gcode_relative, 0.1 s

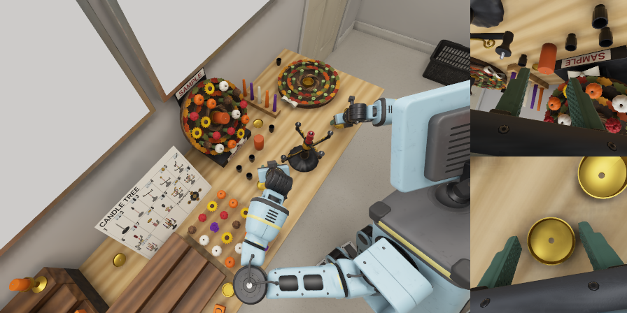R 602 -245 26, 38 -19 -91, -44 -90 0, 70. L 532 253 203, 58 -27 -77, 42 91 0, 45. Base. Camera 200 515 1113, 44 -16 -88, -53 -84 -11

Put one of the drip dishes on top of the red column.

T1 G91 G1 X-0.2 Y0.3 Z-2.5
